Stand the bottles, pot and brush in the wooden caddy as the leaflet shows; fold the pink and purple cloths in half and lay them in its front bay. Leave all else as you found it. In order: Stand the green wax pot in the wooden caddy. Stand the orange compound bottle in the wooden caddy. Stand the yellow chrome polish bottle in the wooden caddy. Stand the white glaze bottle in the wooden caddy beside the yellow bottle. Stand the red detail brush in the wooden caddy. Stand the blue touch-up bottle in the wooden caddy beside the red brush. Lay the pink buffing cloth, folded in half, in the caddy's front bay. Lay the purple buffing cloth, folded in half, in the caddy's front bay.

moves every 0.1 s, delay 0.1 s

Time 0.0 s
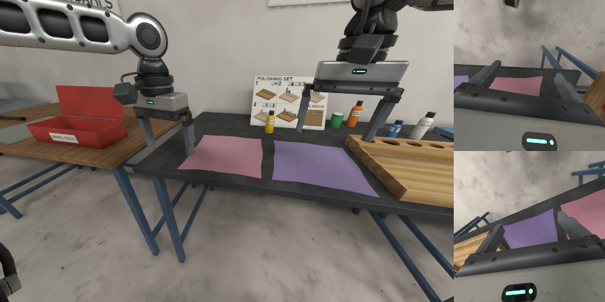C530 R554537322500600500408500538110e585495258 L466551331500600500408500538110e407494290 E522531

hold
R500497500 L500497500
R500491500e500491500 L500491500e500491500
R500482500e500482500 L500482500e500482500
R500476500e499477500 L500476500e500477500
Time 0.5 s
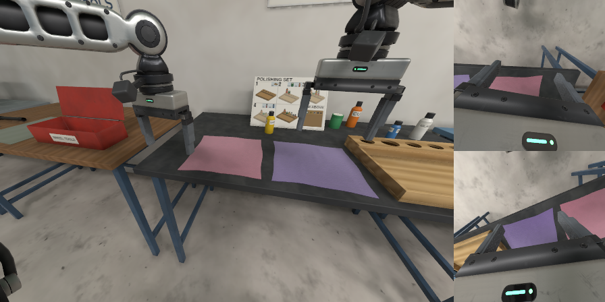C530 R554537322500600500408500538110e585496258 L466550331500600500408500538110e407495290 E522531

R500475500e499478500 L500475500e501477499
R500477500e499479500 L500476500e501478499
R500479500e500480500 L500479500e500480500
R500482500e501480500 L500482500e500481501
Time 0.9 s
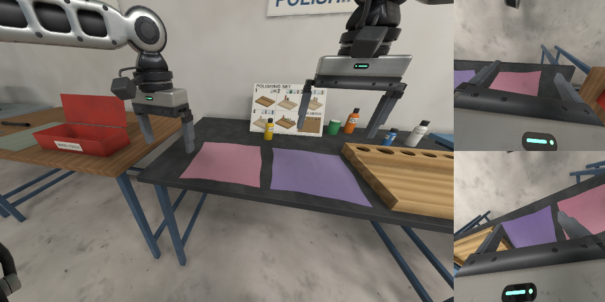C530 R554536322500600500408500538110e585495258 L466549331500600500408500538110e407495289 E522531

R500487500e502482500 L500488500e499482502
L500495500
hold
hold
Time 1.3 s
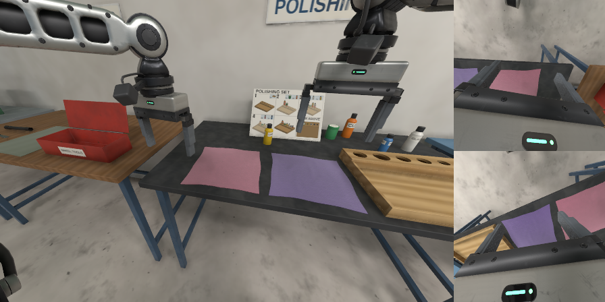C530 R554538322500600500408500538110e585495258 L466551331500600500408500538110e407494290 E522531

L500499500
hold
hold
L499500500
L497499501500499500500
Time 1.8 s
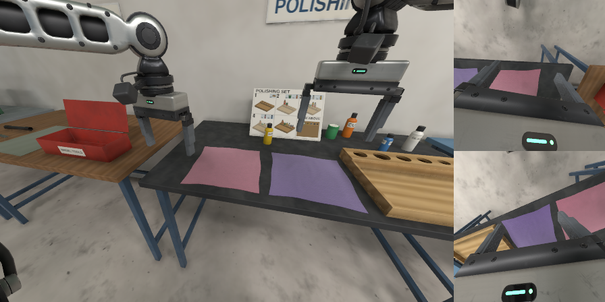C530 R554537322500600500408500538110e585495258 L466551331500600500408500538110e407494290 E522531

L493498501500497499500
L490497501501496499500
L487498501501495499500e491502491
L485497501501494498500e490502489
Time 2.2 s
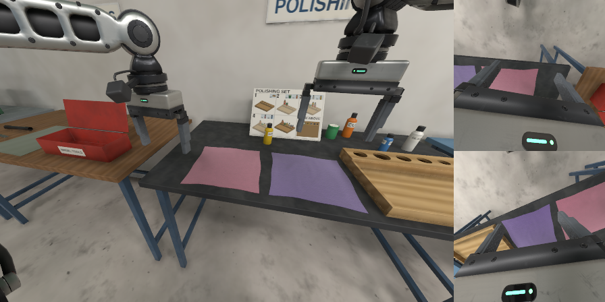C530 R554537322500600500408500538110e585495258 L462550331501600501406501534110e404495289 E522531

L483497501501493497500e487505489
L481498501500492497500e485507489
L480499500500492497500e485509488
L479500499500492496500e483513487
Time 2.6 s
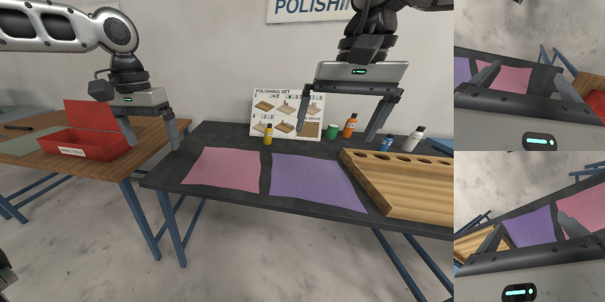C530 R554538322500600500408500538110e585495258 L454549332506600502403505522110e397499282 E522531

L479501498500491495500e482515486
L479503498499491495500e483516487
L481505497499492494500e483519488
L484507496498492494500e483522490
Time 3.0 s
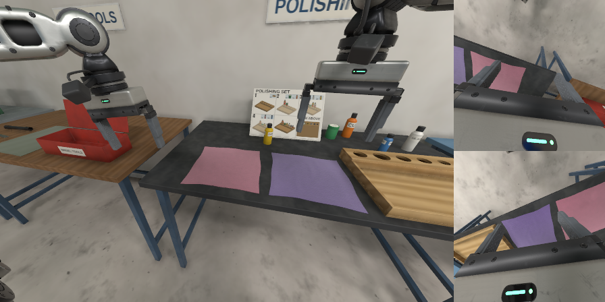C530 R554537322500600500408500538110e585495258 L445550331514599503401514509110e389506277 E522531

L487509495497493493500e485524492
L490511496497494493500
L494512496497495492500
L499513495496496492500e490529499
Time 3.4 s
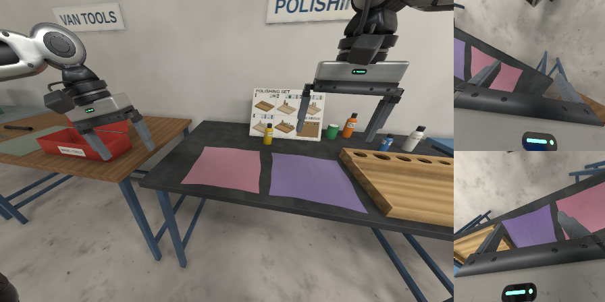C530 R554537322500600500408500538110e585495258 L441554329524597501403524500110e384515274 E522531

L504513495496498493500e493531505
L509514496496500494500e496530509
L513513496496502494500e499529512
L516511496496503494500e502527516
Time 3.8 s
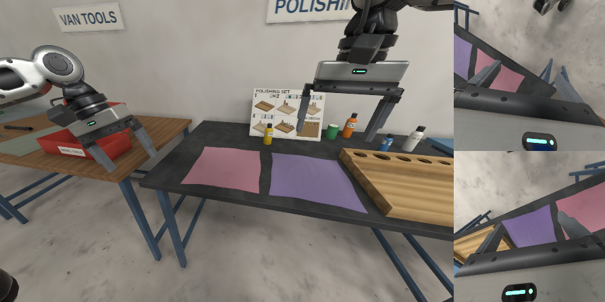C530 R554537322500600500408500538110e585495258 L443560327534594496406534497110e381527275 E522531

L520509497496505495500e504525518
L523508497497506497500
L524507496498507498500e510518522
Re500500500 L526504496499507499500e511512522
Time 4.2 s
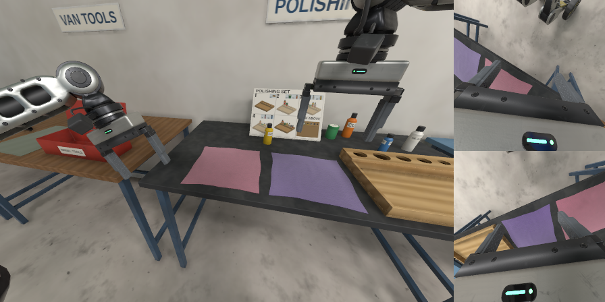C530 R554537322500600500408500538110e585495258 L452564326539591488408540502110e383538283 E522531

L526501496500508501500e513508524
L527499495500509502500e516504527
Re500498500 L526498495501509503500e517499525
Re499499500 L522498496502508505500e516495522
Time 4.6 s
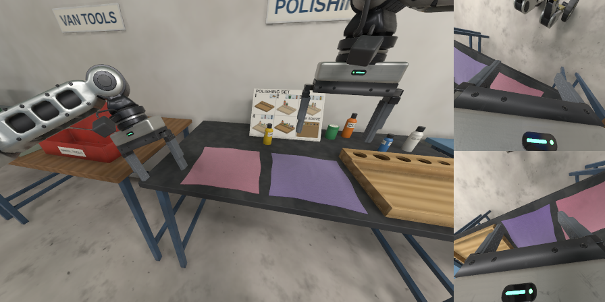C530 R554538322500600500408500538110e585495258 L463565324536592483409538513110e388543293 E522531

Re498500500 L520497496503508506500e517491521
L517496496504508506500e517490518
L515495496505507507500e516487516
L513495497505506507500e515485514
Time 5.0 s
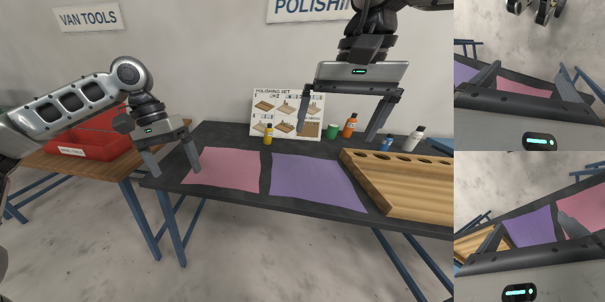C530 R554537322500600500408500538110e585494258 L471563322525595484408529526110e396539302 E522531

L511495498505505507500e513483511
L508495498505504507500e513483509
L506495498505503507500e511484507
L505496499505503507500e511484506
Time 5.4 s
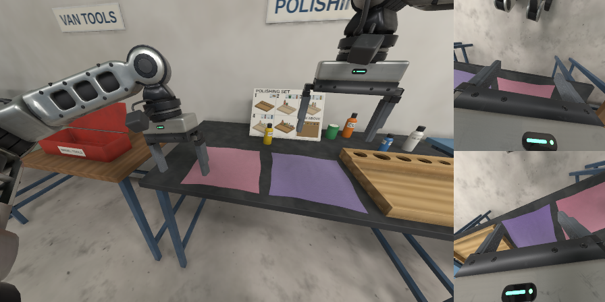C530 R554537322500600500408500538110e585494258 L476561321514599490407516534110e402532307 E522531

L503496500505502507500e510485505
L502496500504502506500e508487503
L502496500503501504500e507489502
L501497500503501504500e504491501
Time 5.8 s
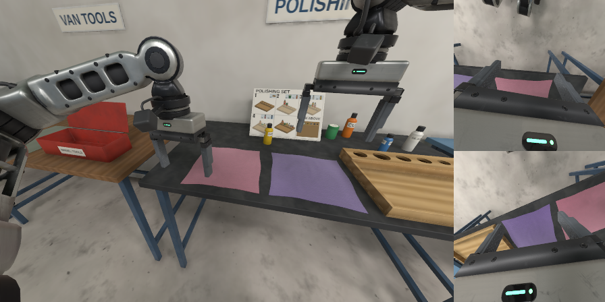C530 R554537322500600500408500538110e585494258 L477559321504600497407505537110e406525309 E522531

L500497500503501503500
L500498500502501502500
hold
hold
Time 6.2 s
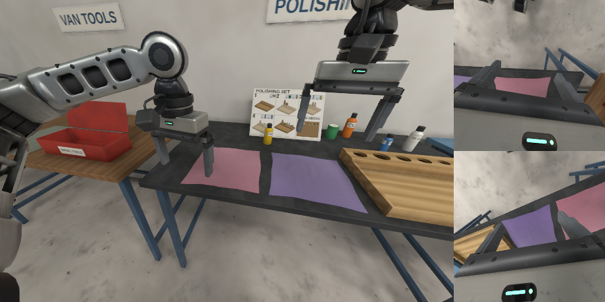C530 R554537322500600500408500538110e585494258 L477558321500600500408500538110e408522310 E522531

B500500499
B503500495
B507500487
B512500478
L501501501 B516500470
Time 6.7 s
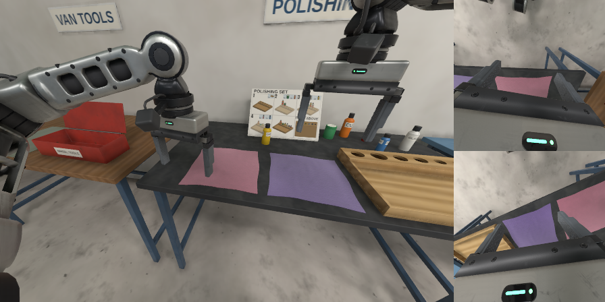C530 R554537322500600500408500538110e585494258 L477558321500600500408500538110e408522310 E522531

R501500500 B520499462
L501500500 B524499455
B528499448
R501501500 L501500501 B531498442
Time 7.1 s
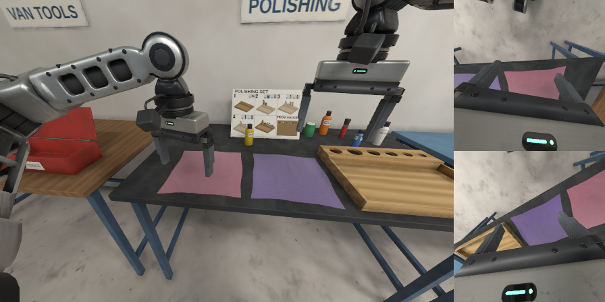C530 R554537322500600500408500538110e587494257 L477558321500600500408500538110e411522314 E522531

B534498436
L501500500 B537498431
B539497426
B541497422
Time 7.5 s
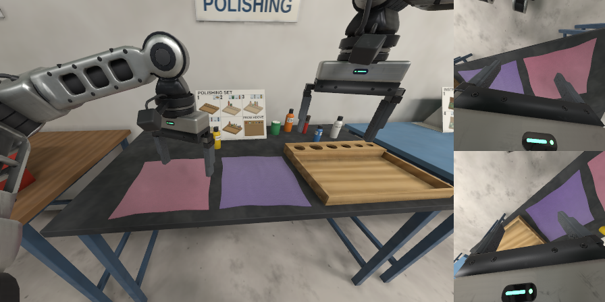C530 R555537322500600500408500538110e585494258 L477558321500600500408500538110e409522310 E522531

B542497420
L501500500 B543497418
B544496417
B545496417
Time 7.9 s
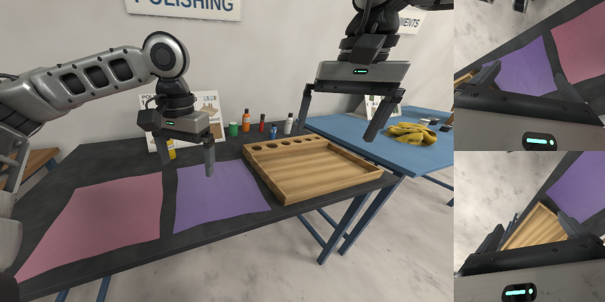C530 R555537322500600500408500538110e586494257 L478558321500600500408500538110e409522310 E522531

R501500500 B544497417
B543497418
B542497421
B540497424
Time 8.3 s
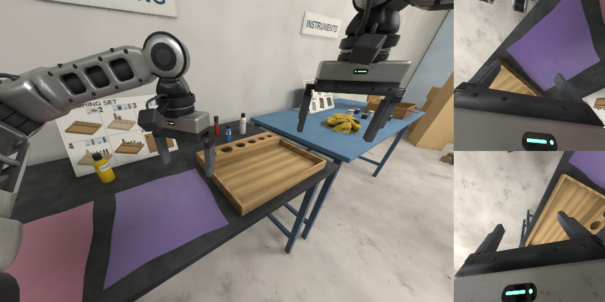C530 R555537322500600500408500538110e586494257 L478558321500600500408500538110e409522310 E522531

B538497428
B536498433
B533498438
L499500500 B529499444
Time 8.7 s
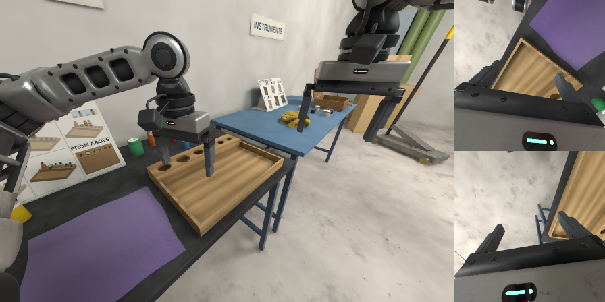C530 R555537322500600500408500538110e587494257 L478558321500600500408500538110e411522314 E522531

B526499450
R499499499 B522499458
B519499465
B514500473
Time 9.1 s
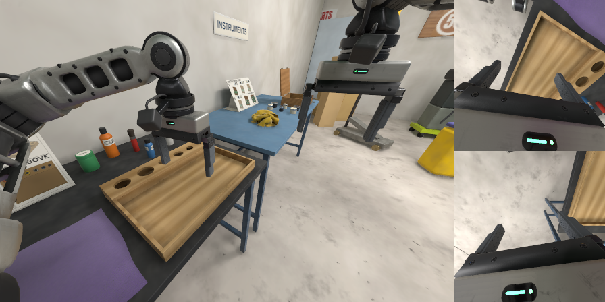C530 R555537322500600500408500538110e585494257 L477558321500600500408500538110e409522310 E522531

R499500500 L499500499 B510500481
B505500490
R499500500
L499499500
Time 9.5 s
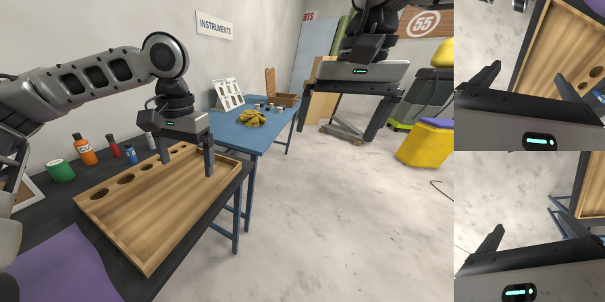C530 R554537322500600500408500538110e585494258 L477558321500600500408500538110e408522310 E522531

hold
L500500500
hold
hold
hold
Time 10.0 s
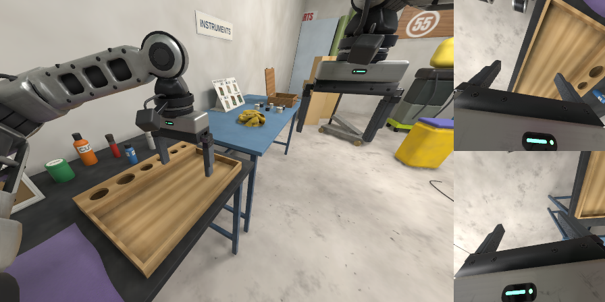C530 R554537322500600500408500538110e585494258 L477558321500600500408500538110e408522310 E522531

B500500502
B500500507
B501500513
B501500519
B501500525
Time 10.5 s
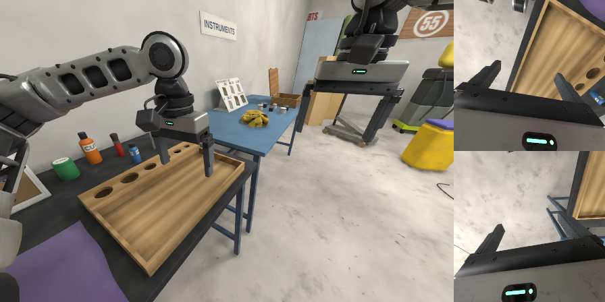C530 R554537322500600500408500538110e585494257 L477558321500600500408500538110e409522311 E522531

R499500500 L499500500 B502500530
B502500535
B502500540
B503500545
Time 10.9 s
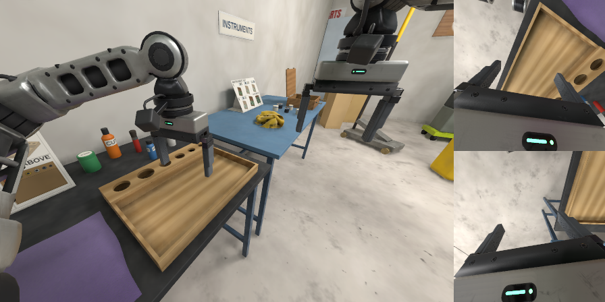C530 R554537322500600500408500538110e585494258 L477558321500600500408500538110e408523310 E522531

B503500550
R500500501 L500500500 B503500555
B503500559
R499500500 B504500563
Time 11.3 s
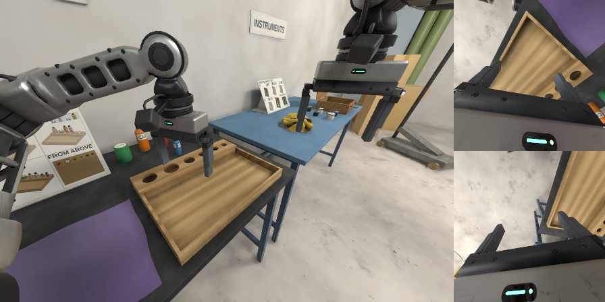C530 R554537322500600500408500538110e585494258 L477558321500600500408500538110e408523310 E522531

B504501567
B504501570
L499500500 B504500573
B504500576
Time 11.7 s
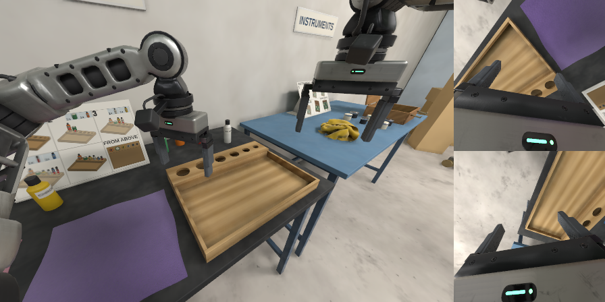C530 R554537322500600500408500538110e585494258 L477558321500600500408500538110e408523310 E522531

B505500579
B505500581
B505500583
B504501585
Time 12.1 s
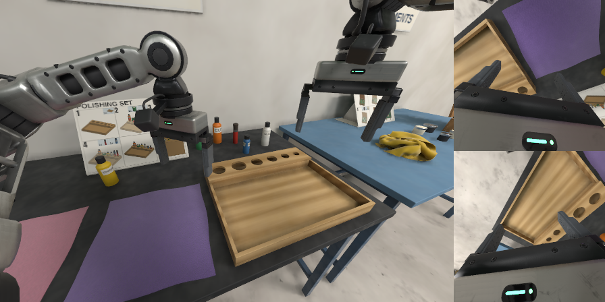C530 R554537322500600500408500538110e586494255 L477558321500600500408500538110e411523312 E522531

B505501586
R499500500 B505501586
L500500500 B505500586
B505500587
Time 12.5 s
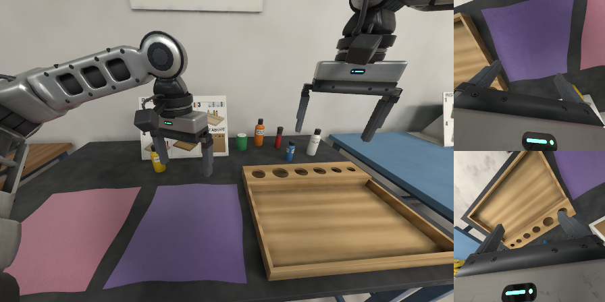C530 R554537322500600500408500538110e586494255 L477558321500600500408500538110e411523312 E522531

B505500586
B505501585
B505501584
B504500583
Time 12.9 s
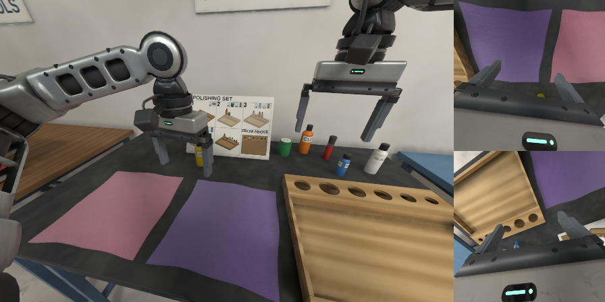C530 R554537322500600500408500538110e586495255 L477558321500600500408500538110e411523312 E522531

B504500581
B504500579
B505500576
B504500573
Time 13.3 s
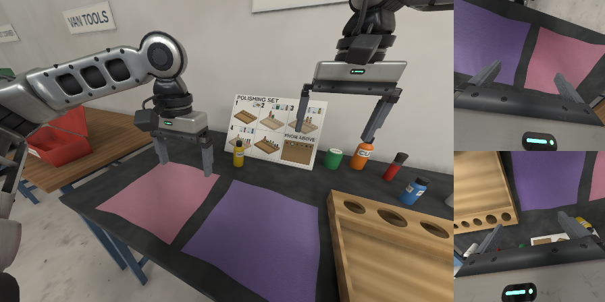C530 R554537322500600500408500538110e585494258 L477558321500600500408500538110e408523310 E522531

B504500569
B504501566
B504501562
B503500558
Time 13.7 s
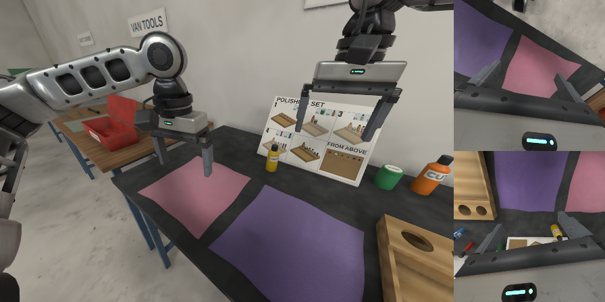C530 R554537322500600500408500538110e586494256 L477558321500600500408500538110e410523312 E522531

B503500554
R501500499 B503500550
R501500500 B503500545
L501500500 B502500539
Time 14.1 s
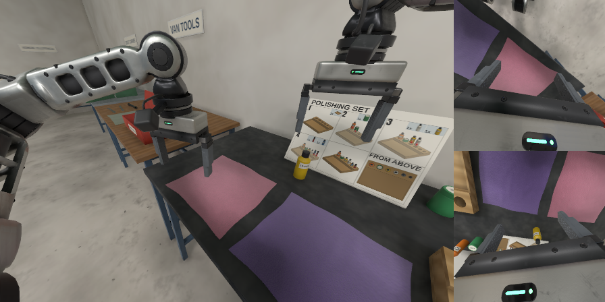C530 R554538322500600500408500538110e585494256 L477558321500600500408500538110e409523311 E522531

B502500534
B501500529
B501500523
B501500517
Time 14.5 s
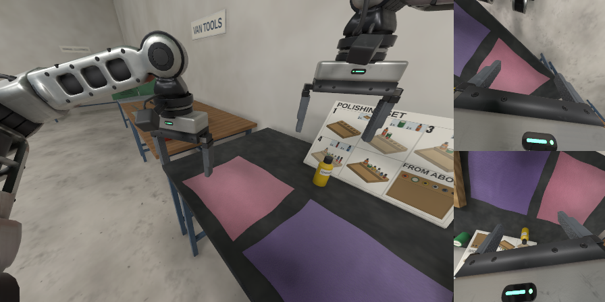C530 R554537322500600500408500538110e585494257 L477558321500600500408500538110e409523311 E522531

R501500499 L501500500 B501500512
B501500507
hold
hold
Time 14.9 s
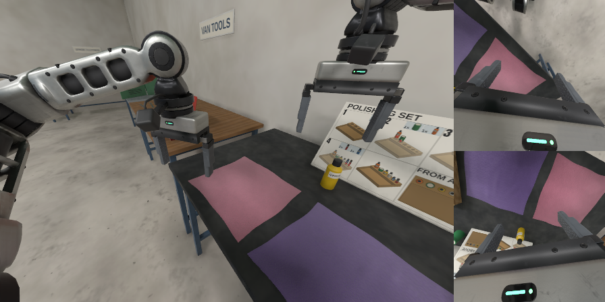C530 R554537322500600500408500538110e585494258 L477558321500600500408500538110e408522310 E522531

hold
hold
E492501
E469506
E436512
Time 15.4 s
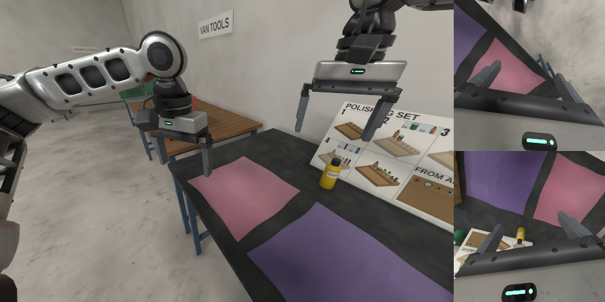C530 R553537323500600500407500537110e585494259 L476558321500600500407500537110e407522308 E521531

E402518
E380522
E373523
E383521
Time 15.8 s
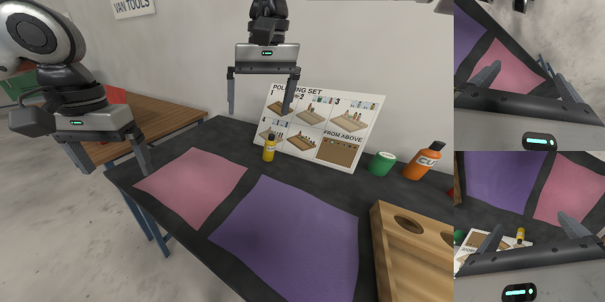C535 R511536336500600500400500497110e565493290 L441556303500600500400500497110e383521265 E498535

E409516
E445510
hold
hold
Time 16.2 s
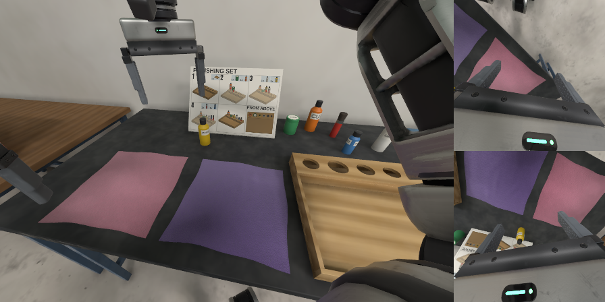C539 R471534332500600500408500460110e538491310 L417555276500600500408500461110e377519219 E477539

hold
hold
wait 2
R507503505501501501500 L500500500500500500497
R515507511503502501500 L500500500500500500494
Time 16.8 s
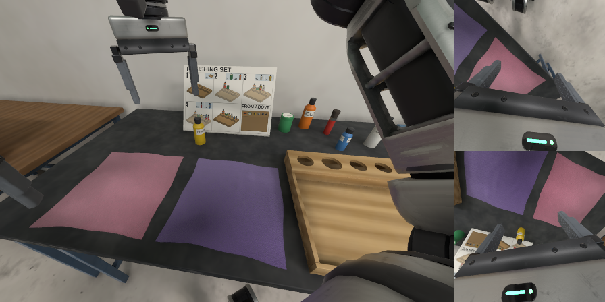C539 R469534332500600500409500459110e537491310 L416555275500600500409500459110e377519217 E476539

R526511519504502502500
R533513524505503502496 L500501500500500500496
R539516529507504503500e540505505
R541517530507504503500e542506502 L500500500500500500494
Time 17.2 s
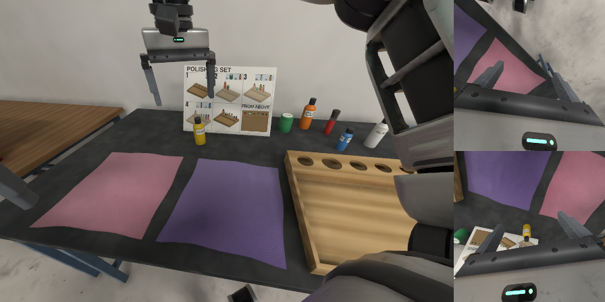C539 R479538339498600506408500462106e548493313 L416555275500600500409500459100e377519217 E476539

R542517530507504502500 L500500500
R542517530507504502496 L500500500500500500493
R542517530507504502500 L500501500
R542517531508505502500 L500501500500500500493
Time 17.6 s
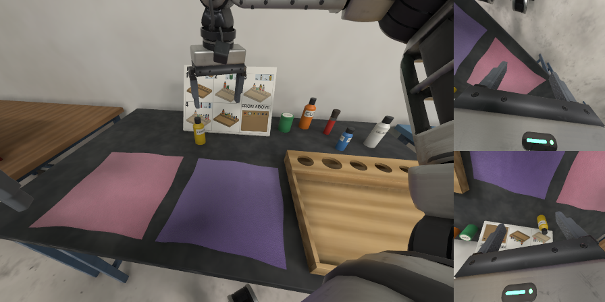C539 R497546352494598517405500468102e566497314 L416555275500600500409500459087e377519217 E476539

R542517531508505502500e533513495 L500501500
R542517530507504502496e531514494 L500501500500500500492
R542517530507504502500e530516494 L500501500
R542517530507504502500e529521495 L500501500500500500493
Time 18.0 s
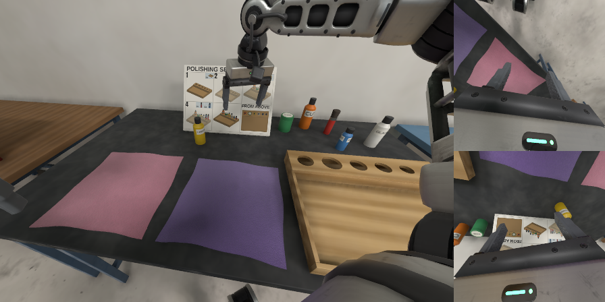C539 R515553365492596528404500474098e580503312 L416555275500600500409501459072e377519217 E476539

R542517530508504501500 L500501500
R542517530508505501496 L500501500500500500493
R542517531508505501500 L500501500
R543516531508504501500 L500501500500500500494
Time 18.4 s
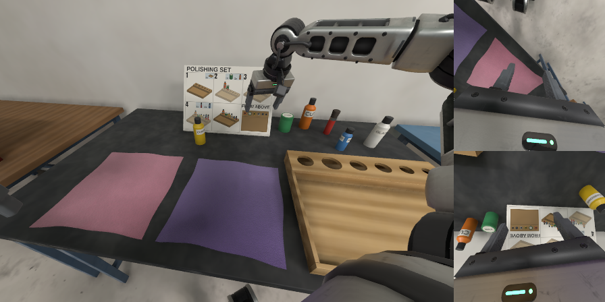C539 R533561378492592539402500480094e592512310 L416556275501600500409501459058e377520217 E476539

R542516530508504501500e518525494
R542516530508505501496 L500501500
R543517530508505501500
R542516530508504501500 L500500500499500500495
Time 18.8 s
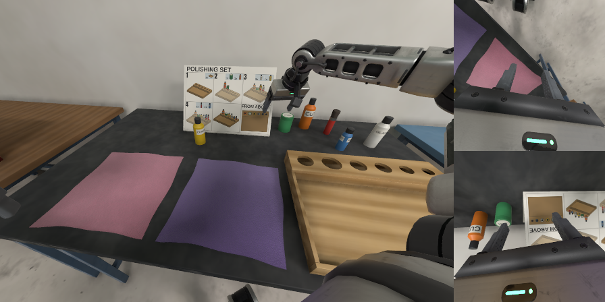C539 R554569393494586551401500487090e600523307 L416556275501600500409501459052e377520217 E476539

R540515528507504501500 L500500500
R536514526506504501500 L500501500500500501497
R527510520505503500500
R518507513504502500497
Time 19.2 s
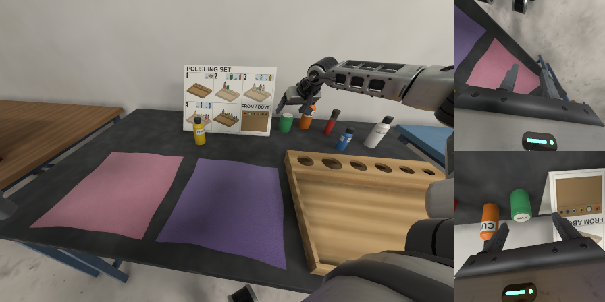C539 R569575404495581558400500492090e602527306 L416556275500600500409500459044e377520217 E476539

R509503506503501500497
R503501502501500500500
hold
hold
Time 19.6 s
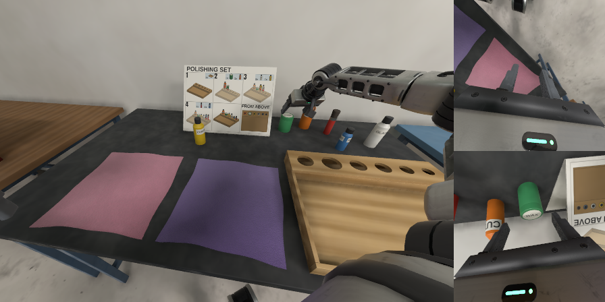C539 R574577407496579561400500494087e602528306 L416557275500600500409500459044e377520217 E476539

hold
hold
R498505503
R497511506
R497517509
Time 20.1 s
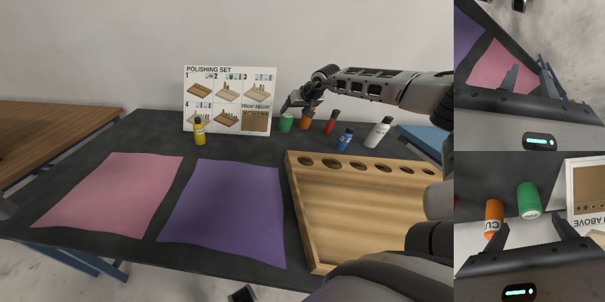C539 R573578408496579561400500494087e601528307 L416556275500600500409500459044e377520217 E476539

R497519511
R497519513
R498518513
R499514510
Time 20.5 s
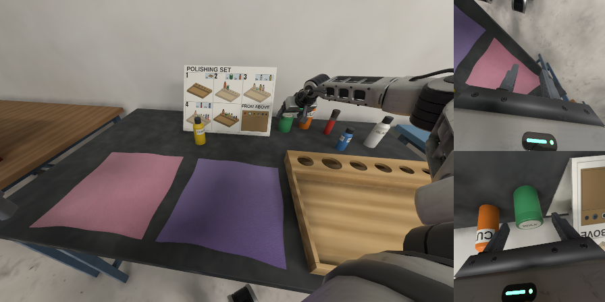C539 R572586413496579561400500494087e597529311 L416556275500600500409500459044e377520217 E476539

R499510508500499500460
R500506505500499500460
R500503503500500500460
R500502501500501500460e497497502
